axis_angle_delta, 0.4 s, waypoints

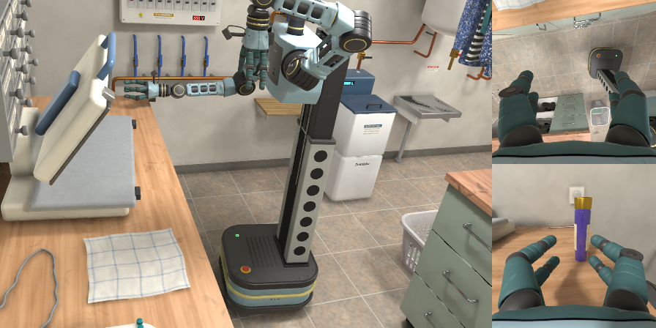R 671 -289 76, 100 6 1, 6 -100 0, 47, tips 19 -32 131, 19 31 131, -19 31 131, -19 -31 131. L 302 455 425, 0 0 -100, 0 -100 0, 112, tips 19 66 131, 19 -66 131, -19 -66 131, -19 66 131. Base. Camera 578 1656 845, -21 -84 -49, -98 17 11

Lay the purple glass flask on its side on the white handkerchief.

right position: 8.3 -1.3 -0.2; rotation: -0.49 0.87 -0.03 0.7; gripper: 5.2; thumb: 0.0 -0.2 0.0; index: 0.0 0.3 0.0; middle: 0.0 0.3 0.0; ring: 0.0 -0.3 0.0
left position: 0.0 0.0 0.0; rotation: 0.53 -0.74 -0.42 0.1
